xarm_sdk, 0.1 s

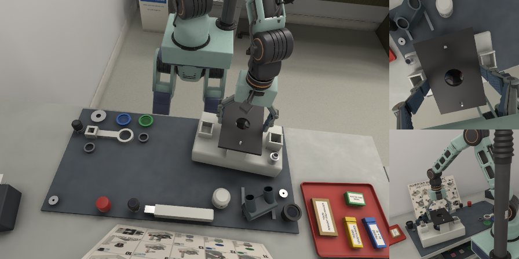R 410 195 160, 0 0 -100, -10 -99 0, 123. Base. Camera 862 56 767, -56 -1 -83, -9 99 5
arm.set_servo_cartesian([410.3, 195.3, 159.7, -180.0, 0.2, -6.0])
arm.set_gripper_position(759)
base.move(0.0, 0.0, 0.0)

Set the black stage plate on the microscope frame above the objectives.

arm.set_servo_cartesian([409.3, 195.3, 156.1, -179.9, 0.1, -6.0])
arm.set_gripper_position(675)
